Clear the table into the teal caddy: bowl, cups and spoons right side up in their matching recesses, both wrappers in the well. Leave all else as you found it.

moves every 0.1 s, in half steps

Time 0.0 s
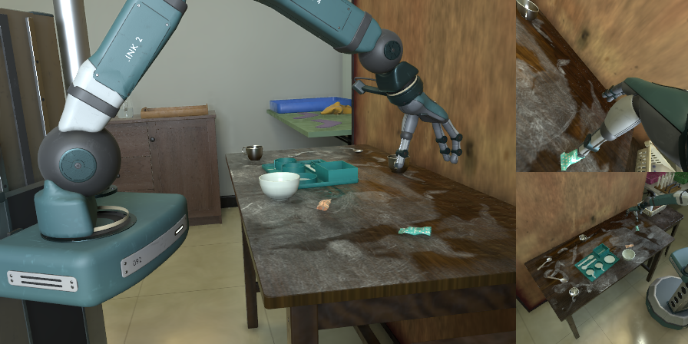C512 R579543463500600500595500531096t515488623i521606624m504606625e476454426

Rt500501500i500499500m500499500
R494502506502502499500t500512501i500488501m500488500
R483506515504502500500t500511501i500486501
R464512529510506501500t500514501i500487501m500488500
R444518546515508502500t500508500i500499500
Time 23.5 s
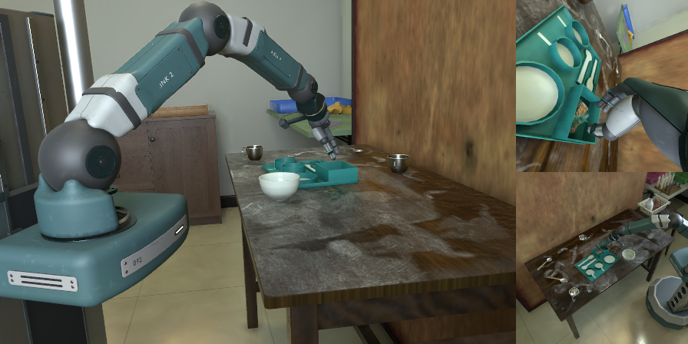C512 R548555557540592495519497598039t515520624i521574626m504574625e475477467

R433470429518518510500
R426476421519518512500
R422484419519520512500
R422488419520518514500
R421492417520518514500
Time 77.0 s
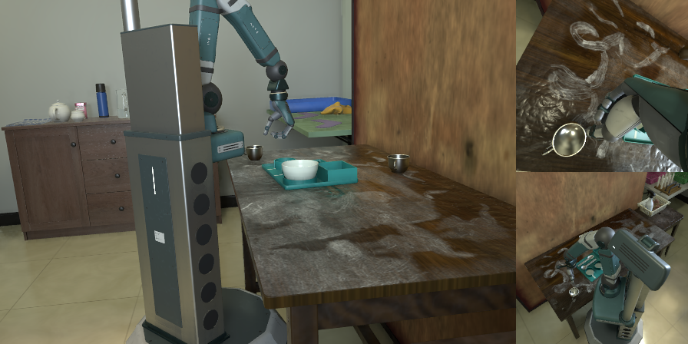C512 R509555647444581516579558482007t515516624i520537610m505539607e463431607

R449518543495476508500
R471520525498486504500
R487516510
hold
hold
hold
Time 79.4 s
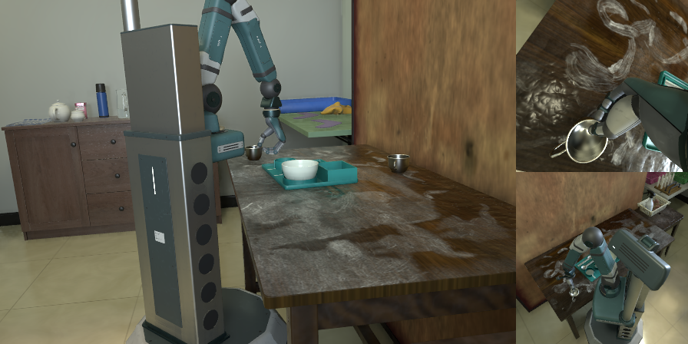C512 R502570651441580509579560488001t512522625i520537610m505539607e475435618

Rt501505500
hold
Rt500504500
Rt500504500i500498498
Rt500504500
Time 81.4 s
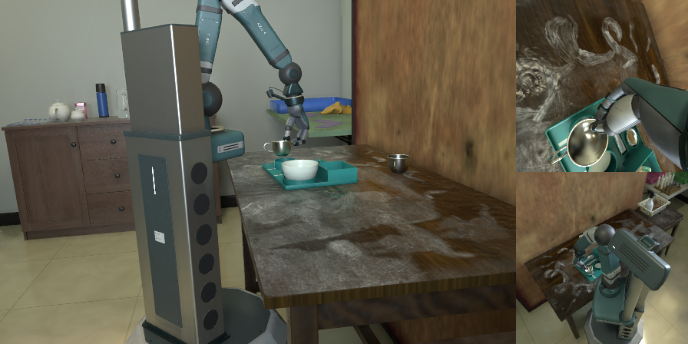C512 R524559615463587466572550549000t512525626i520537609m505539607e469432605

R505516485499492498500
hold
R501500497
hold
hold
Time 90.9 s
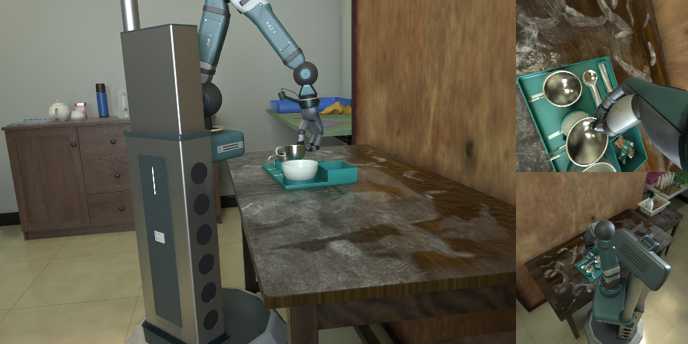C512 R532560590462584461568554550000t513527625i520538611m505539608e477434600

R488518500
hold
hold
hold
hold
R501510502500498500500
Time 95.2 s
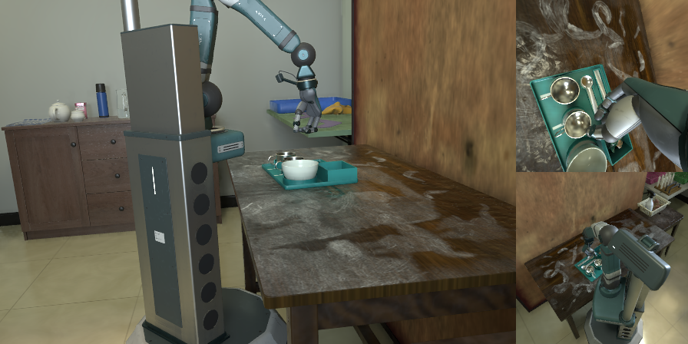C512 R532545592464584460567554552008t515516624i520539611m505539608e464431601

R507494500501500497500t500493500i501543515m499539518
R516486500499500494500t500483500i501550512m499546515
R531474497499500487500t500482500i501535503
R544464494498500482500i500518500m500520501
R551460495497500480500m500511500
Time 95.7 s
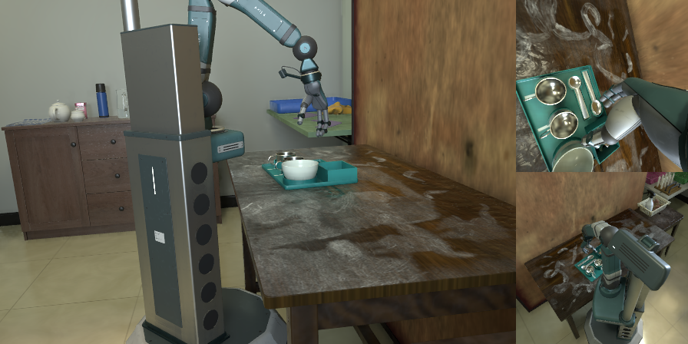C512 R539540591472587459572547551077t515500624i521593626m504590626e462431602

R551462495497500480500
R540470497498500485500
R527480498498500489500
hold
R504498500
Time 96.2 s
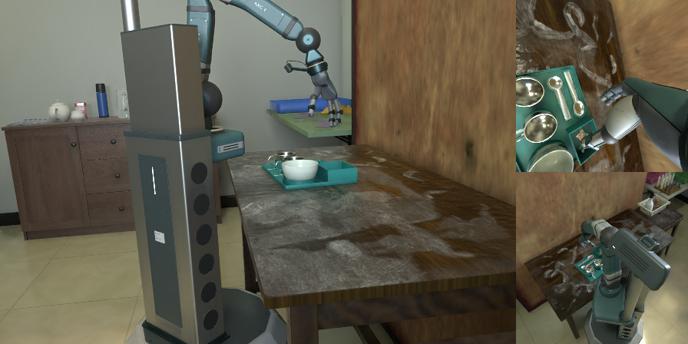C512 R547534590481589458576540551080t515499624i521594626m504594626e461431602

R500500500500500500500
hold
hold
hold
hold
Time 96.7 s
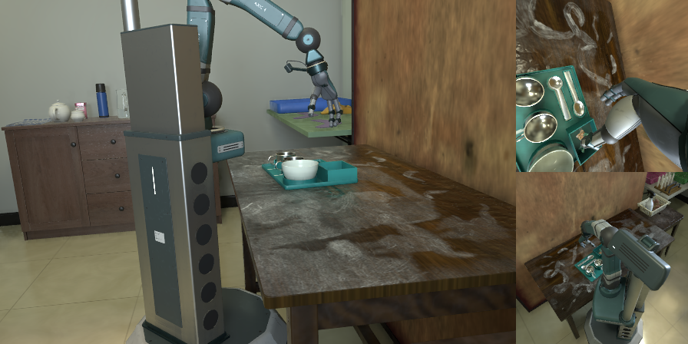C512 R547534590481589458576540551080t515499624i521594626m504594626e461431602

hold
hold
hold
hold
hold
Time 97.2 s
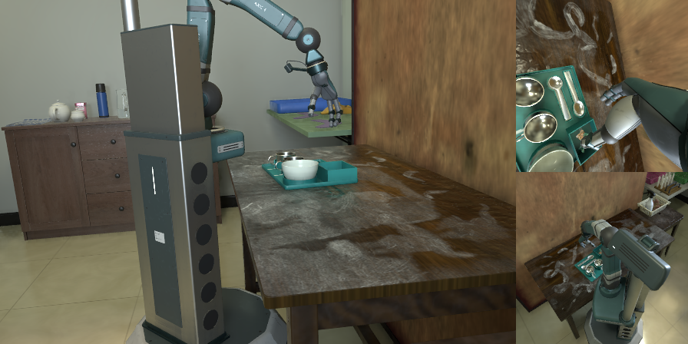C512 R547534590481589458576540551080t515499624i521594626m504594626e461431602

done
